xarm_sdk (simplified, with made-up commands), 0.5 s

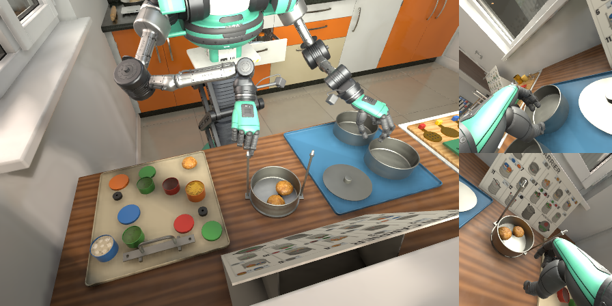R 500 -109 120, -1 -12 -99, 96 -27 3, 33, tips 15 13 125, 16 80 126, 6 43 74, -10 40 66, -21 39 59. L 585 295 91, 29 16 -94, -81 -49 -33, 30, tips 15 -24 124, 24 -69 125, 6 -70 125, -10 -40 66, -21 -39 59. Base. Camera 987 -325 624, -68 22 -70, 35 94 -5
right.set_servo_cartesian([499.6, -109.4, 119.8, 178.4, 6.9, 74.3])
right.set_gripper_position(295)
right.move_thumb(15.3, 13.4, 124.6)
right.move_index(15.6, 80.1, 125.9)
right.move_middle(6.1, 43.5, 74.0)
right.move_ring(-9.8, 40.2, 66.1)
right.move_little(-21.3, 39.2, 59.3)
left.set_servo_cartesian([584.7, 294.8, 90.9, -160.7, -0.7, -58.8])
left.set_gripper_position(268)
left.move_thumb(14.8, -24.3, 124.3)
left.move_index(23.7, -69.5, 125.3)
left.move_middle(6.3, -69.6, 125.1)
left.move_ring(-9.5, -40.0, 66.2)
left.move_little(-21.4, -39.4, 59.4)
base.move(0.0, 0.0, 0.0)

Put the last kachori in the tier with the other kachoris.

right.set_servo_cartesian([417.2, -198.3, 112.9, 178.9, 16.1, 58.9])
right.set_gripper_position(298)
right.move_thumb(15.2, 13.5, 124.7)
right.move_index(15.5, 80.1, 125.9)
right.move_middle(6.1, 43.5, 73.4)
right.move_ring(-9.9, 40.3, 66.2)
right.move_little(-21.0, 39.2, 59.3)
left.set_servo_cartesian([584.4, 294.7, 91.3, -160.7, -0.7, -58.8])
left.set_gripper_position(272)
left.move_thumb(15.0, -23.8, 124.3)
left.move_index(23.7, -69.6, 125.2)
left.move_middle(6.3, -69.7, 125.0)
left.move_little(-21.3, -39.5, 59.5)
base.move(-0.1, 0.0, 0.0)
